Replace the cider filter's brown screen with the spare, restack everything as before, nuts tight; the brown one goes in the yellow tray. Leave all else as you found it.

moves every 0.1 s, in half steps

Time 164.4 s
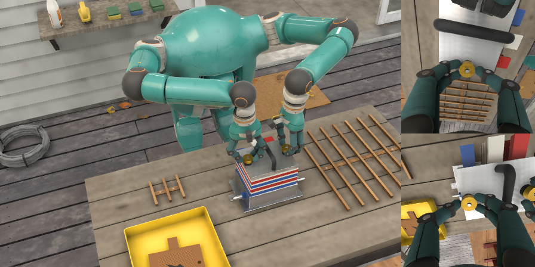C543 R528745488506600502595494530025t500479645i512520647m488521647e453692509 L558746496494600498451499587025t500521645i512478647m488480646e606688557

R500500498494396501500 L498502500506402501500
R500502498494392499500t500499500 L498502500506402501500t500502501i500504500m500499500e493482505
R500500498494392499500i500501500 L498500500506404501500i500505500
R500500500492392498500 L498498500506410501500i500505500
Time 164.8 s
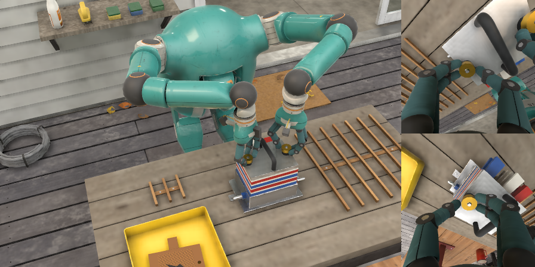C543 R528745487506600502544496590026t500478645i512521646m488521647e454695508 L558746496494600498405495532026t500523645i512481647m488479646e604685558

R502502500492390498500 L500500500503444503500t500494498i500505498m500505499
R500500500494392499500 L500500500500488500500t500480492i500514494m500515495
R500500500494392501500i500501500m500501500 L502500502498538500500t500469484i500523489m500525490
R500500500492392498500t500503501i500497501m500496500 L502500502496576499500t500469483i500524488m500525489e504508499
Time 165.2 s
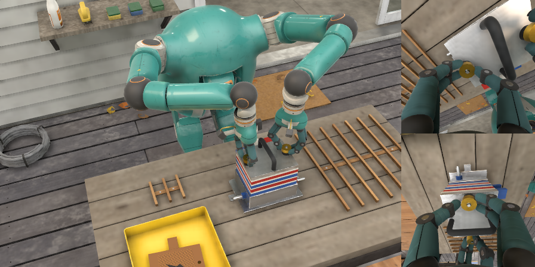C543 R529745487505600502463500593027t500478645i512521646m488522647e454698507 L558746495494600498407495536019t500518644i512483646m488482646e604685558

R502500502492392498500t500504501m500495500 L502498502494592499500t500472486i500523490m500524491
R500498502494398499500t500505500i500496500m500495500 L502498502495598497500t500469484i500525489m500526489
R500500500496438499500t500506498i500496499m500496499 L503498503494600499500
R500500502498488500500t500518492i500488495m500487495e500494502 L504498501494598499500i500525488e508512500
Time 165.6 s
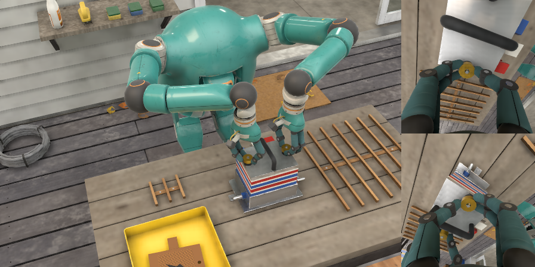C543 R529745487506600502419504558021t500480646i512517646m488519647e454700507 L558746496494600499454499589018t500518644i512483646m488481646e606689557

R502500502502542500500t500527486i500482492m500480491 L504498501492596498500t500470484
R502500502506586501500t500525487i500484493m500481492 L504498501492596498500
R502498502508606502500t500525488i500485494m500480492 L504498499494598499500
R502498502508614502500 L504498499494592499500e501508496
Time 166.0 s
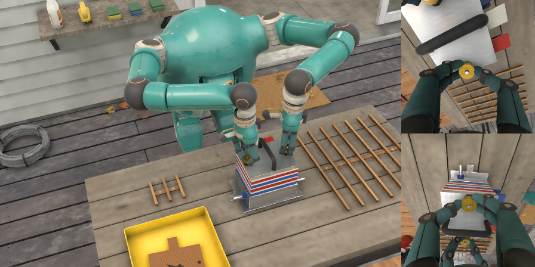C543 R528745487505600502468500595018t500482645i512515645m488519646e454698507 L558746496494600499524503597017t500518644i512485645m488481646e607692556

R502498502506614501500t500525488i500484494m500478491 L504500499496558499500
R502498502506612501500e499478506 Lt500471485i500518492
R502498500506612499500
R502498500506612499500
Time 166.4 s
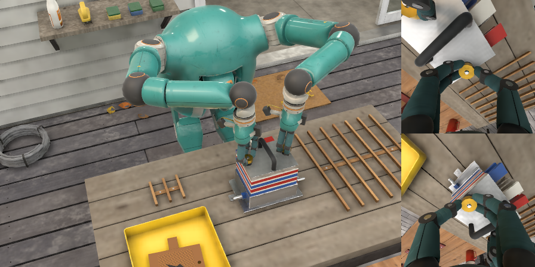C543 R528745488506600501549496587018t500482645i512515646m488519647e453695508 L558746496494600498540504592017t500518644i512486645m488481646e607692556

R502498500508612502500 L505500497
R502498498508612500500t500524489m500478491 Lt500472485m500525488
R502498498506612499500
R502498498506606501500 Lt500473486
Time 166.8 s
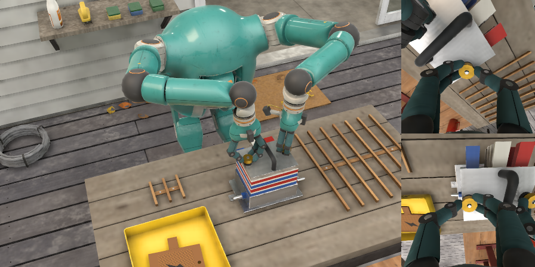C543 R528745488505600502597494522018t500482645i512516646m488519647e453693509 L558746496494600498540504592017t500518644i512485645m488481646e607692556

R502498498504566501500t500522490i500485494m500478491
R501498496502524500500
Rt500521490i500486494m500479491
Rt500521491
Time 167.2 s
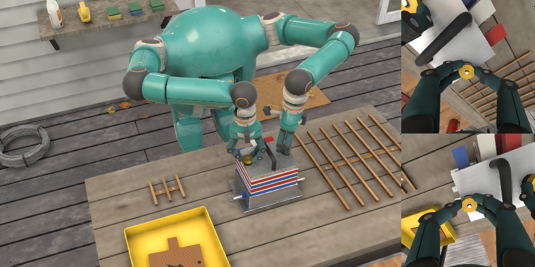C543 R528745488505600502600495502018t500482645i512515646m488520647e454692509 L558746496493600498540504592017t500518644i512486645m488481646e607692556

R501498496498500498500t500516494i500490496m500484494 Lt500479490i500515494m500519492
R501498496498496498500t500505499i500496499m500494499 L505500497500496498500t500493497i500505498m500507498
R501498496498486500500t500499500i500501500m500501500 L505500497500486498500t500501500i500499500m500499500
R501498496498454500500t500498500i500502500m500502500 L505500497502452500500t500502500i500498500m500498500
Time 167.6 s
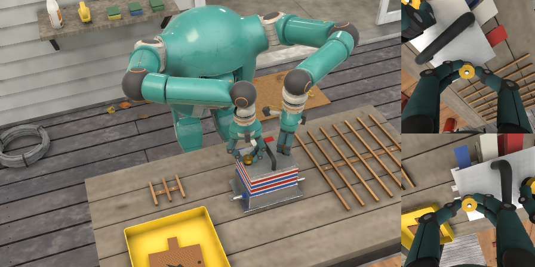C543 R528745488505600502599494512022t500480645i512517647m488521647e453692509 L558746496494600498532503595021t500520644i512484646m488480646e607692556

R501498494496420499500t500497499i500503499m500503499 L505500497504418501500i500498500m500498500
R501500496494404499500e500506498 L505502497506402501500e497484505
R500502498494400499500m500502500 L506502499506396501500
R500500500494400499500t500501500 L502500500506398501500
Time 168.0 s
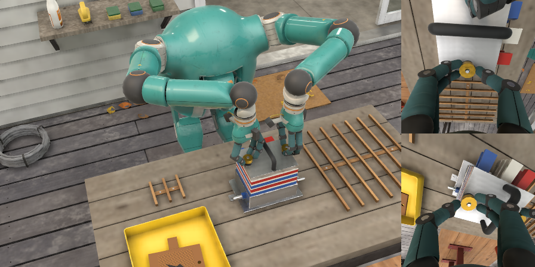C543 R528745487506600502567494574026t500478644i512520646m488523647e453694509 L558746496494600498461500592024t500521644i512481646m488478646e606689557

R500500500492400498500t500502501i500497501m500496500 L500498500506400501500t500503501i500499500m500504500
R502500498492400498500m500495500 L500500500505398503500i500499500m500505500e495482505
R502500500494406499500t500498501i500501501m500495500 L498500500505406503500
R500500500496444499500t500500501i500499500m500498500 L498500500504444501500t500495499i500504499m500504499
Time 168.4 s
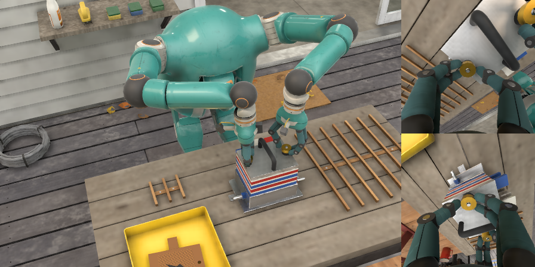C543 R529745487506600502503498600024t500478646i512519647m488519647e454696508 L558746496494600498411496545025t500524645i512480646m488482647e605686558

R500500500500488500500t500513495i500489496m500491497 L498500500500488500500t500481493i500515495m500513495
R498500500502540500500t500524490i500481493m500484493 L498500502498540500500t500470486i500524490m500522490
R498500500504580501500t500519491i500485494m500485494 L500498502496582499500t500470483i500526488m500524488
R498498502506598501500t500519491i500485494m500485494 L502498500494600499500t500470484i500527488m500525488e505512497
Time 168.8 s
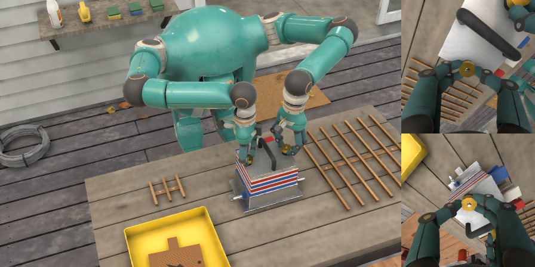C543 R528745487506600502539496592019t500481645i512516646m488518646e453696508 L559746496494600499433497574018t500519644i512482646m488486645e605688557

R500498500508604502500t500521490i500484493m500483493 L500498498492604498500m500523489
R504498499506604499500t500524488i500485493m500479491e501480506 L495496497492604500500i500529487m500519491
R507498495504604499500t500525487i500487494m500475489 L493496496494606501500i500530486m500514493
R508496493504604499500i500490496m500474489 L491496496494608499500t500474486i500532485m500509496
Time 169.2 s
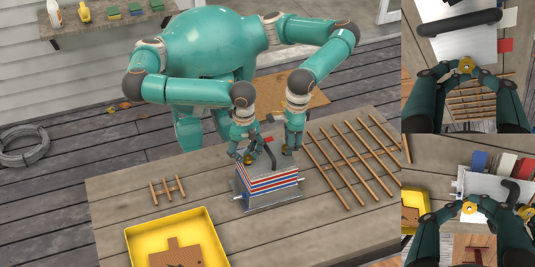C543 R528745489505600503592495539013t500483644i512506643m488521646e453693509 L561746496495600498503502600007t500513642i512477647m488502638e607691557

R506496489504600499500t500526487i500487494m500475491 L484498497494600501500t500478489i500528489m500505498e495508493
R504496489502562498500t500525488i500490495 L482498498498564502500t500482491i500528490m500499501
R503496486498524498500t500523489i500493496m500476491 L484500499500526502500t500484493i500525491m500494504
Rt500521490i500495497m500477491 L486500497500508500500t500486493i500524491m500490505
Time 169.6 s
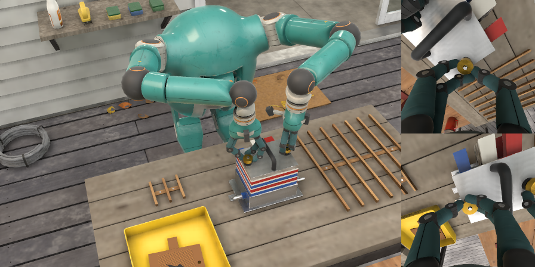C543 R528745489505600502600495503011t500484643i512503642m488521647e453691509 L560746496495600498539504592006t500514643i512476648m488505637e608692557

Rt500520491i500497498m500478492 Lt500488494i500523492m500488506
R503496486498500500500t500515494i500498499m500484495 L486502497500502502500t500491496i500517495m500491505
R503496486498486500500t500505498i500499499m500494498 L486502497502488502500t500497499i500506499m500497502
R501496486498474498500t500499500i500501500m500501500 L486502499503476503500t500501500i500499500m500499500
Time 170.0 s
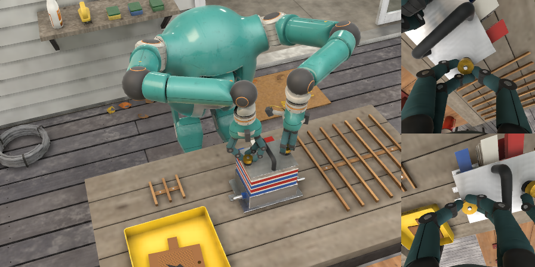C543 R528745489505600503599495511012t500483644i512503642m488521647e453691509 L560746496495600498532504595007t500515643i512476648m488505637e607692557

R501496486498480498500t500498500i500502500m500502500 L488502499502482502500t500501500i500497500m500498501
R501494486497492497500t500498500i500503500m500504500 L488500497502492502500t500502500i500496500m500496501
R503484486497496497500t500497500i500504500m500504500 L490488498502496500500t500503500i500495500m500494502
R501470486498496498500t500490501i500521502m500507500 L490474500500496500500t500511501i500494499m500474508
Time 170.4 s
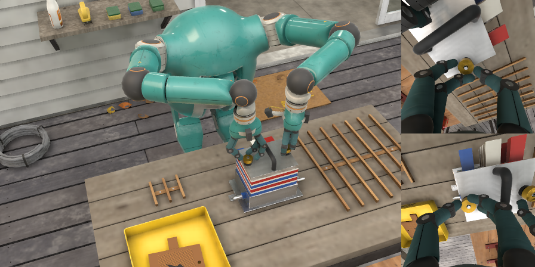C543 R528743489506600502598494518021t500479644i512509644m488526647e453692509 L559744496494600498526503597014t500519644i512472648m488503637e607691557

R501462488498494500500t500488501i500525502m500503500 L488464497500494502500t500511501i500498499m500465509
R500466492498494500500t500492501i500524502 L498472498500494500500t500508501i500500499m500474507
R502482500t500498501i500510502 L502484500500496500500
Ri500500501 Lt500501501i500501500m500496502
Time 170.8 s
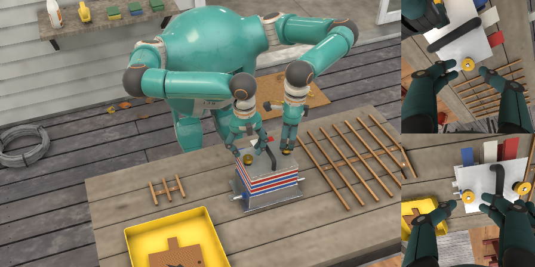C543 R528738488506600502598494521043t500470645i512532646m488528647e454689510 L559739496494600498522503597039t500528645i512471647m488473645e606689557

Lt500501501i500501500
Lm500499501
hold
hold
R496474501 L503474505
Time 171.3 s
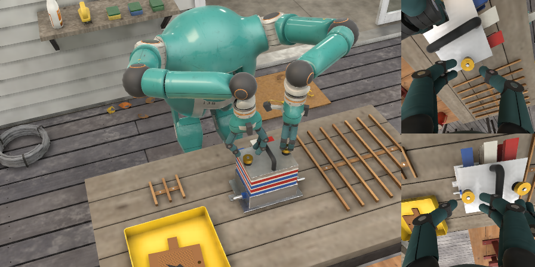C543 R528738488506600502598494521040t500471646i512528646m488528647e454689510 L559739496494600498522503597040t500529646i512471647m488472647e606689557

R483450504 L512448513
R447438517 L534436542
R414442527 L554438571e556470561
R406446529 L561444579e561472570
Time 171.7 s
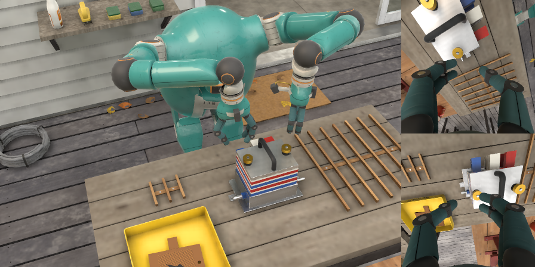C543 R517726491506600502598494521040t500471646i512528646m488528647e444684513 L566727504494600498522504598040t500529646i512472647m488472647e612683565

R416454527 L553454569e548480562
R441468518 L539470547
R465482511 L523480525
R485492503 L512492511
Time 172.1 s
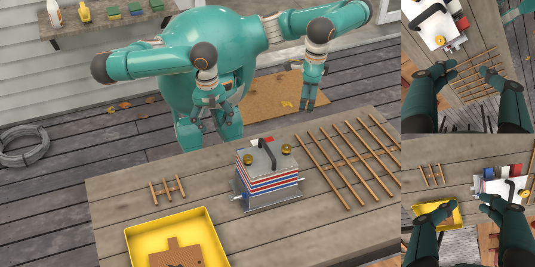C543 R504718495506600502598494521040t500471646i512528646m488528647e431681517 L574719516494600498522504598040t500529646i512472647m488472647e620680575

hold
R500500500 L500500500
hold
hold
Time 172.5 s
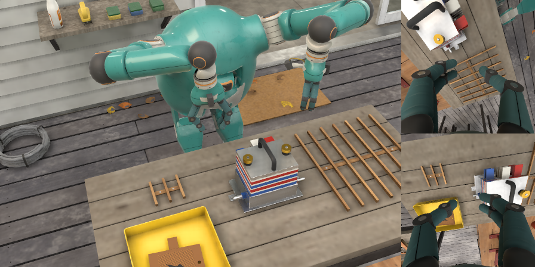C543 R503718495506600502598494521040t500471646i512528646m488528647e431681517 L575719516494600498522503598040t500529646i512472647m488472647e621680576

hold
hold
hold
hold
